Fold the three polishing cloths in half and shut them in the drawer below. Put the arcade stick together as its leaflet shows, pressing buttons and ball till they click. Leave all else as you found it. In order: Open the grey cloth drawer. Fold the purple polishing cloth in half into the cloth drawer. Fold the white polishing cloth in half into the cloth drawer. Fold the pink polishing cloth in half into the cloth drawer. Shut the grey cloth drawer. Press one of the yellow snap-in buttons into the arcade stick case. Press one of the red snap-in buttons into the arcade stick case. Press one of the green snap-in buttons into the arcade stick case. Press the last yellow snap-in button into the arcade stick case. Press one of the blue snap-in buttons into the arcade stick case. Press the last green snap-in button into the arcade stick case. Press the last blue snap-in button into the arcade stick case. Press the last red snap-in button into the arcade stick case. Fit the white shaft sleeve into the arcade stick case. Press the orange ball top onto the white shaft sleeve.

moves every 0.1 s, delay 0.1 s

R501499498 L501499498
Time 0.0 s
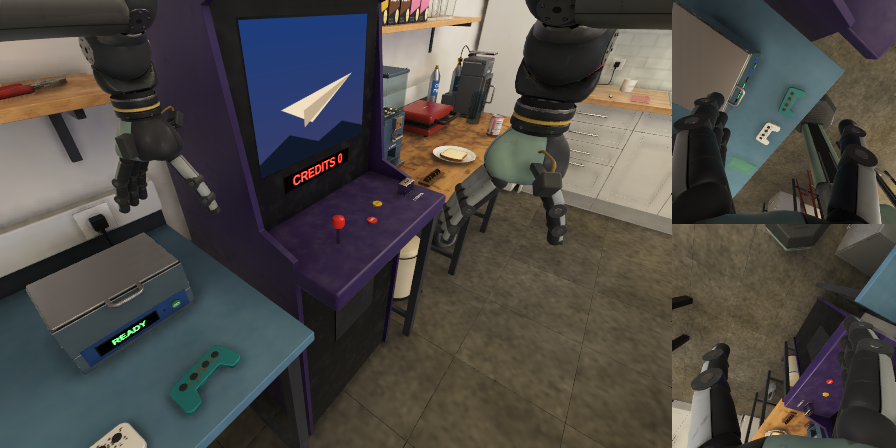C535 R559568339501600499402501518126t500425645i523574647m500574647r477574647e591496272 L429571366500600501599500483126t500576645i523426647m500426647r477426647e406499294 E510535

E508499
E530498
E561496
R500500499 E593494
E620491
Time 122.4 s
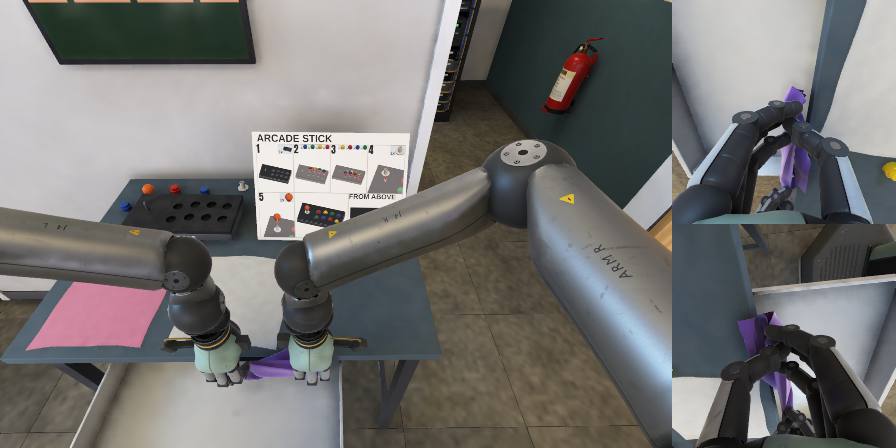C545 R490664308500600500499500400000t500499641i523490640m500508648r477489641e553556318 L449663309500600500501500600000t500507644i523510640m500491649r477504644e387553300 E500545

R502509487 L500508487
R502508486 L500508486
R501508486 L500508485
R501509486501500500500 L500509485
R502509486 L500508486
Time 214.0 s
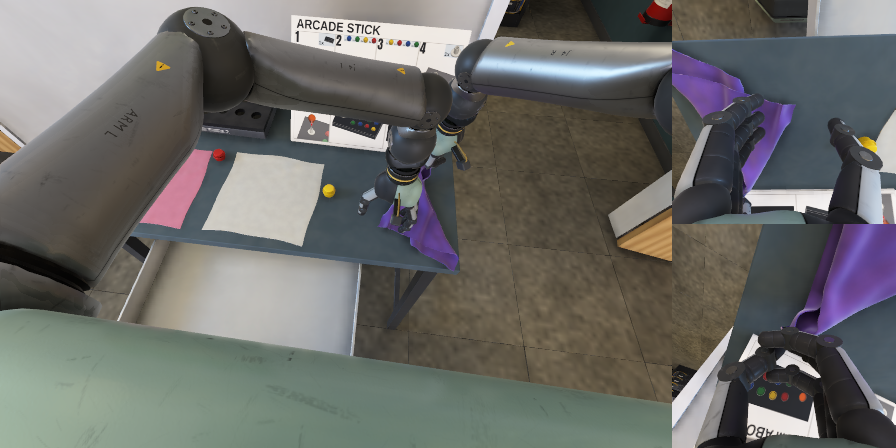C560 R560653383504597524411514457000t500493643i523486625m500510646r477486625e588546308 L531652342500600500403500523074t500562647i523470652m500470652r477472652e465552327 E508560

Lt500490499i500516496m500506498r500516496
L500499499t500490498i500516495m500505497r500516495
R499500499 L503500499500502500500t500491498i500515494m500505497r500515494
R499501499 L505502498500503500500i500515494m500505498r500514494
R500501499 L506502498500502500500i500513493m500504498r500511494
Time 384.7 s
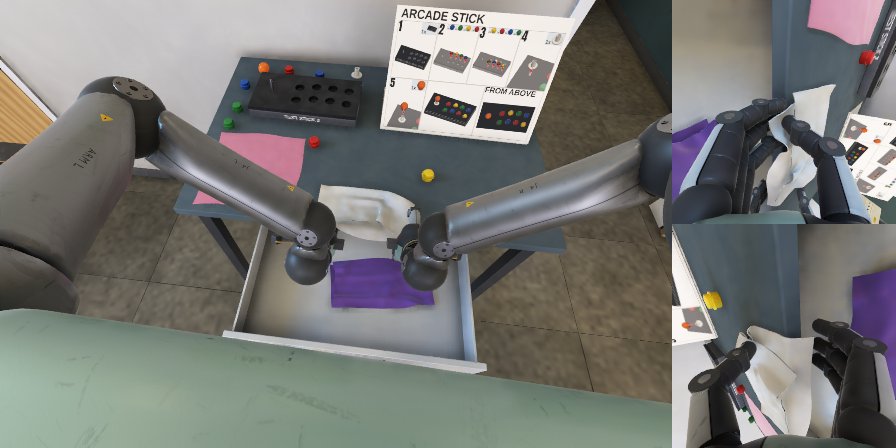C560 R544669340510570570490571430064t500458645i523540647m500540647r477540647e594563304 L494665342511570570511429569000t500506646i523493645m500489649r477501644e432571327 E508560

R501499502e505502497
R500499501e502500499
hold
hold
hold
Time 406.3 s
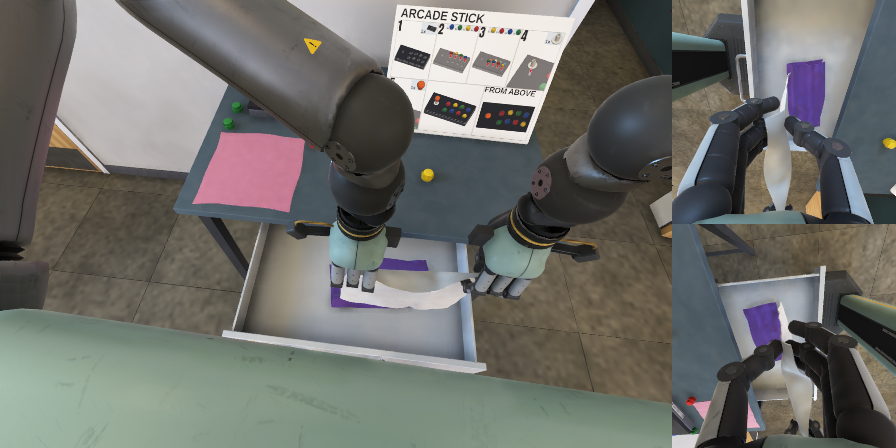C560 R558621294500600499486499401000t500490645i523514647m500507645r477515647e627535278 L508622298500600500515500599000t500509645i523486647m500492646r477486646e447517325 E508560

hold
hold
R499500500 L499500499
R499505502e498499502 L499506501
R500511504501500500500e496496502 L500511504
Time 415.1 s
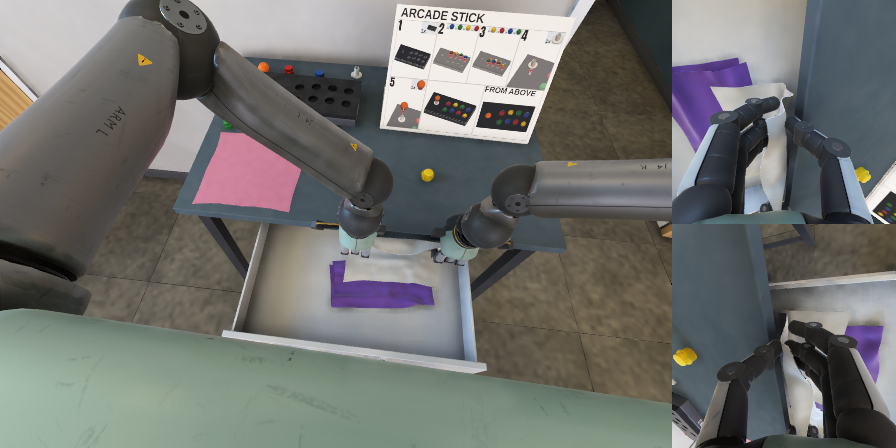C560 R564667329505594533486533407000t500490645i523514647m500507645r477515647e619557287 L513667336505594533514467593000t500509645i523486647m500492646r477486646e456550329 E508560

R498514490501500500500 L498514489
R498514489 L498514488e497519499
R498513489 L497513487e494523498
R497512488 L496511487e495519498
R497511487 L497510486e500513498
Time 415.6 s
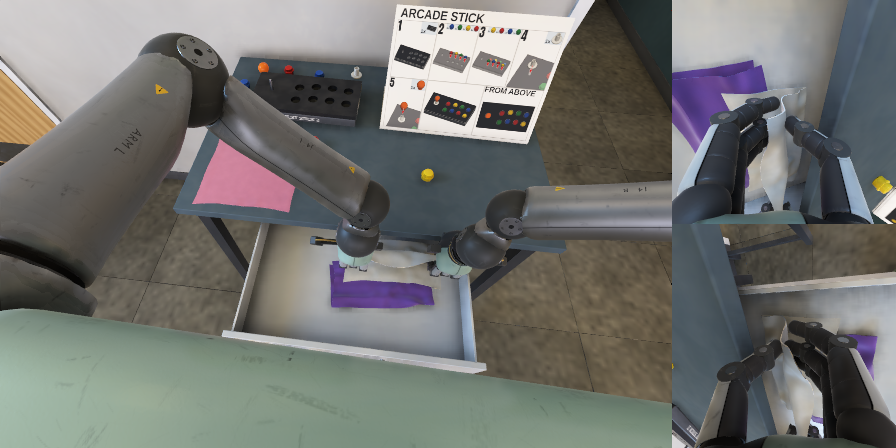C560 R563676325505594534486534407000t500490645i523514647m500507645r477515647e619562286 L512675331505594534514466593000t500509645i523486647m500492646r477486646e455560328 E508560

R497509487 L498509487
R499508489 L498507488
R499504494 L499504493
hold
hold
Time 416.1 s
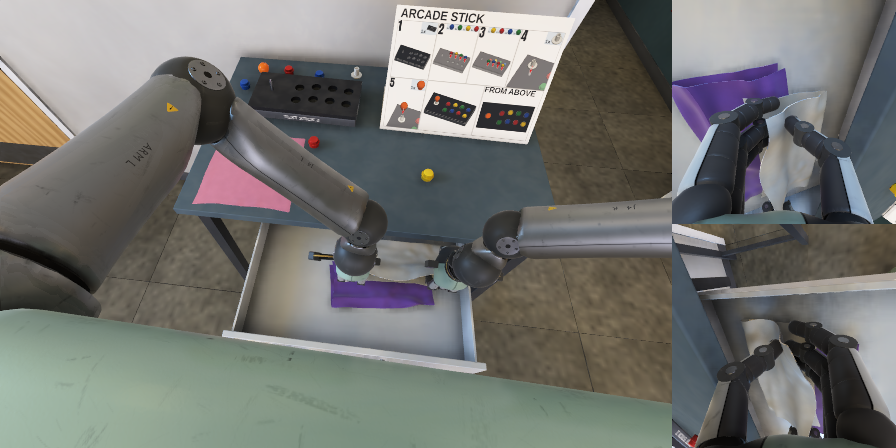C560 R562681319505594534486534407000t500490645i523514647m500507645r477515647e619566285 L511680325505594534514466593000t500509645i523486647m500492646r477486646e456565328 E508560

R499499499
hold
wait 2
L498499500
hold
hold
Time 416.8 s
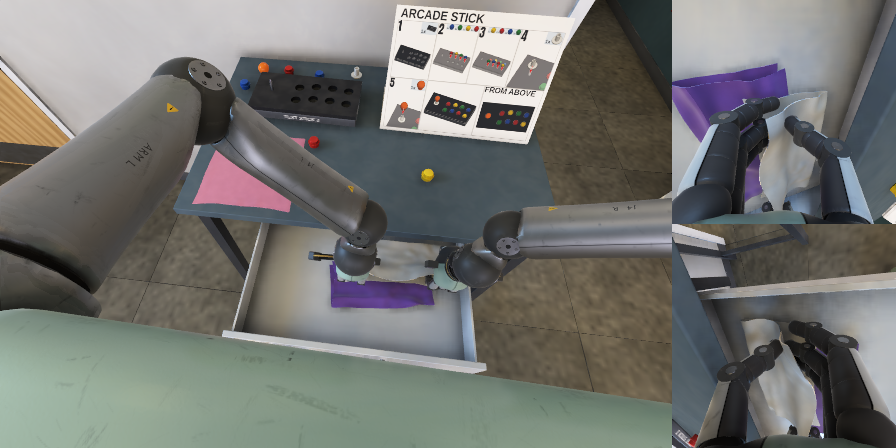C560 R562681319505594534486534407000t500490645i523514647m500507645r477515647e619566285 L511680326505594534514466593000t500509645i523486647m500492646r477486646e456565328 E508560

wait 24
R498500497 L499500498
R498501494 L499501497
R498502493 L499501496
R499501494e502505496 L499501496
R499500495e502505496
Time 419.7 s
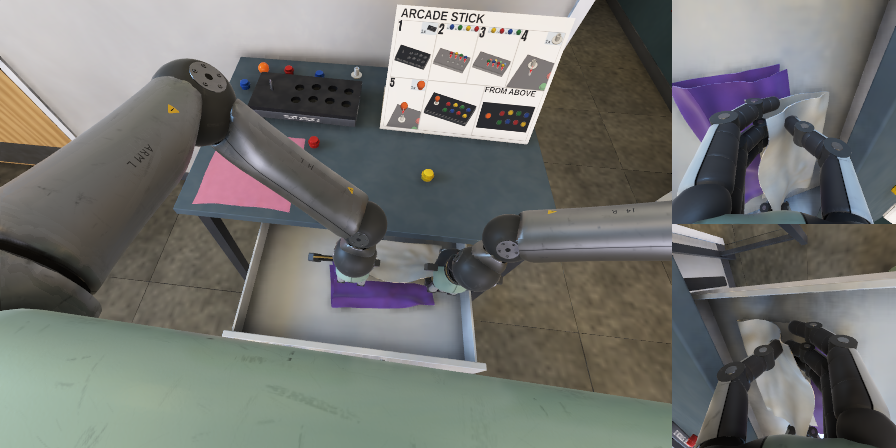C560 R562682317505594534486534407000t500490645i523514647m500507645r477515647e620567284 L511681325505594534514466593000t500509645i523486647m500492646r477486646e456566327 E508560

hold
hold
hold
Rt500497500i500497499m500504501r500496499 Lt500504500i500503500m500496501r500503500
Rt500493500i500500499m500508501r500499499 Lt500508500i500499500m500491501r500499500
Rt500488500i500504500m500513502r500503500 Lt500513500i500495500m500487501r500496500
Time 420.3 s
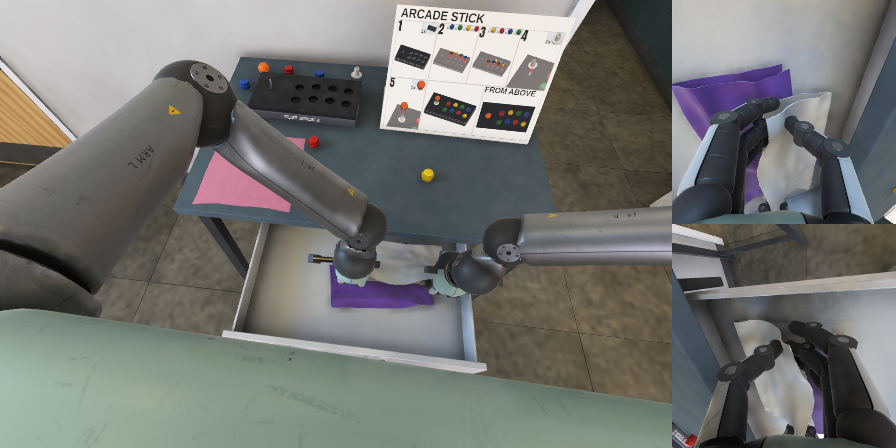C560 R562682317505594534486534407000t500490645i523514647m500508645r477514647e620568284 L511681324505594534514466593000t500510645i523486647m500492646r477486646e456566327 E508560

Rt500488500i500509500m500512501r500508500 Lt500512500i500491500m500488500r500492500
Rt500488500i500511500m500511500r500511500 Lt500512500i500489500m500489500r500489500
Ri500509500r500509500
hold
Rm500502500
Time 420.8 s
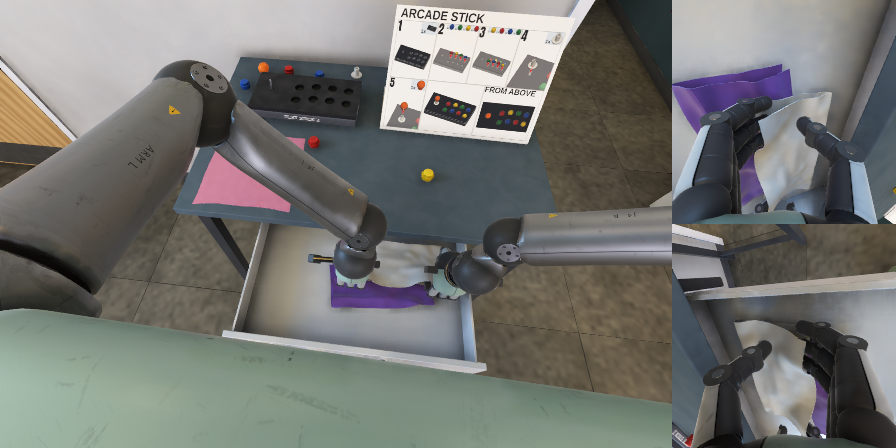C560 R562682317505594534486534407030t500475645i523523647m500523647r477523647e620568284 L511681324505594534514466593032t500525645i523477647m500476647r477477647e456566327 E508560

hold
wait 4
R499499499 L499498499
R499498498 L499497497
R498497496 L499497496
R498496494 L499497494
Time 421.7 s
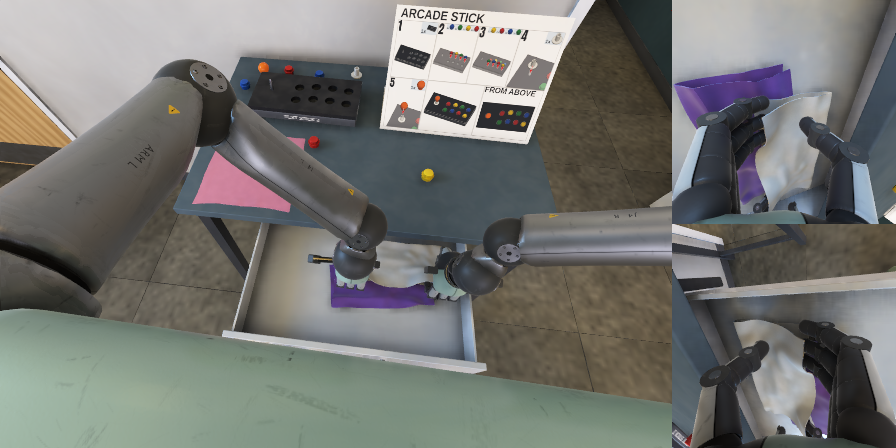C560 R561681316505594534486534407034t500473645i523526647m500525646r477525647e620568284 L511680324505594534514466593035t500527645i523475647m500474647r477474647e456565327 E508560

R498496492 L498497492
R498496491 L498496491
R498495491 L498496490
R498493490 L497494490
R497490491498500500500 L496492490499500500500
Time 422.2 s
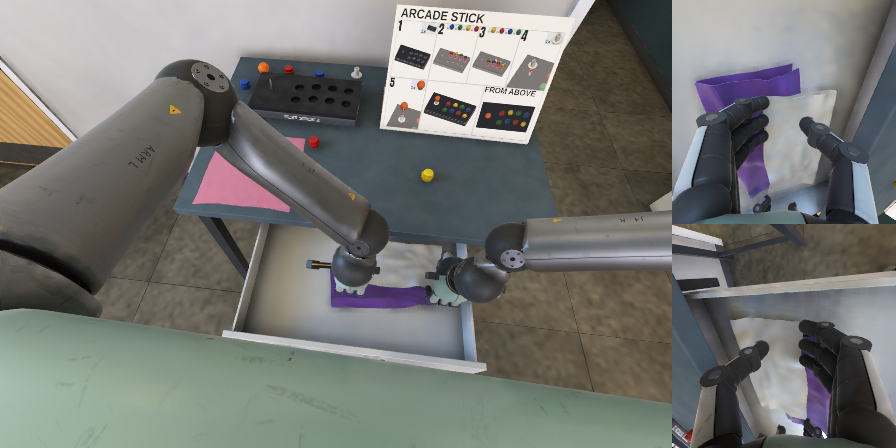C560 R561679312505594534486534407034t500473645i523526647m500525646r477525647e621568283 L510679320505594534514466593035t500527645i523475647m500474647r477474647e457565327 E508560

R496488492497500500500 L496489491497499500500
R495486493496500500500 L496486492496500500500
R496484493495500501500 L495484493495500501500
R496482495494500501500 L496482495494500501500
R496481498494500500500 L496481498494500501500
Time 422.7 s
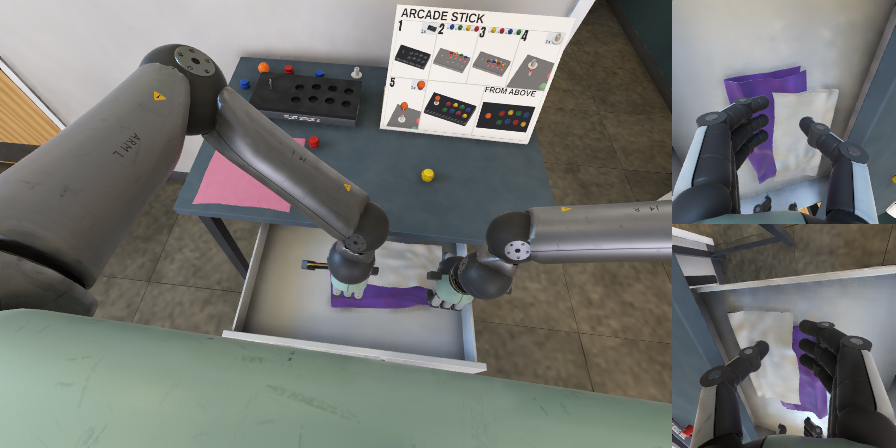C560 R559671308504596526486526405034t500473645i523526647m500525647r477525647e621563284 L508671315504596526514474595035t500527645i523475647m500474647r477474647e453560329 E508560

R495479502494500501500 L496480502494500501500e489483503
R496479504493500501500 L496480505493500501500e486481504
R496480506492500501500 L497480507492500501500e487482502
R496481506493500501500 L497481507493500501500
R497482505494500500500 L498483506494499501500
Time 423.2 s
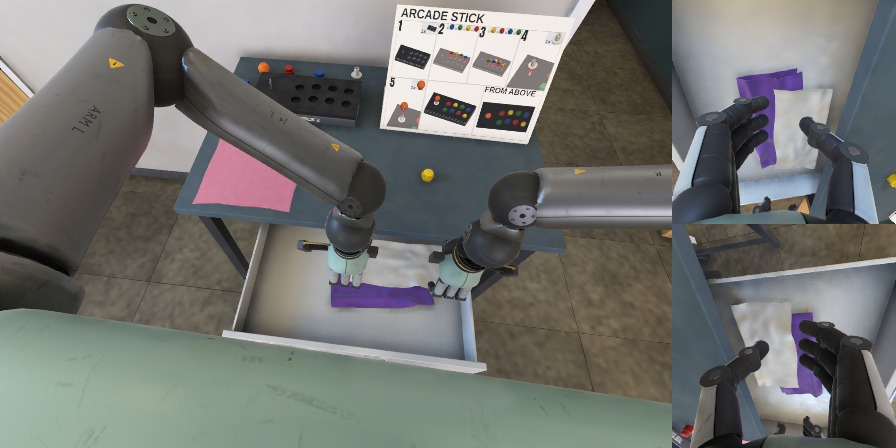C560 R557661310502599514485514402034t500473645i523526647m500525647r477525647e620555287 L507660318502599514515486598036t500527645i523475647m500474647r477474647e447551330 E508560

R497484504494500500500 L497485504494499501500
R497485505495500501500 L497485504495500500500
R497487504495500501500e497489504 L497486504495500500500
R498488503496500500500 L498488503496500501500
R498490502496499500500 L498490503497500501500
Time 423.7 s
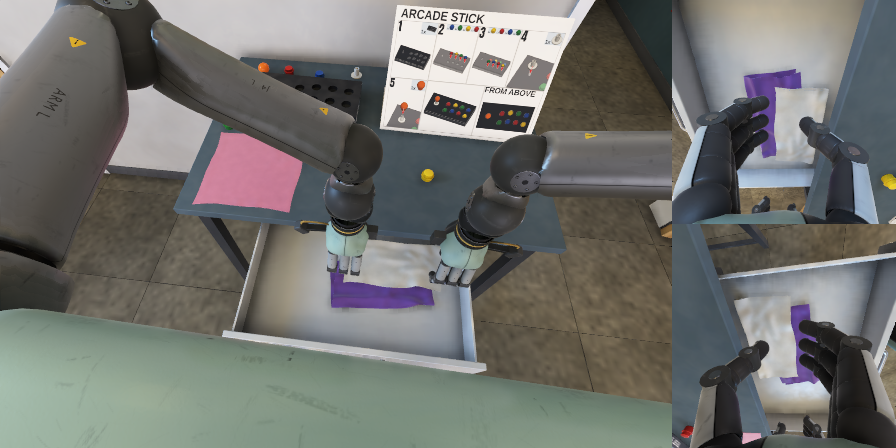C560 R557653312501600504485504401034t500473645i523526647m500525646r477525647e618549289 L506653320501600504515496599036t500527645i523475647m500474647r477474647e442546330 E508560

R498491502497500501500 L498492503497500500500
R498493502498500500500 L499493502497500500500
R499495501498500500500 L499495500
hold
L499499499
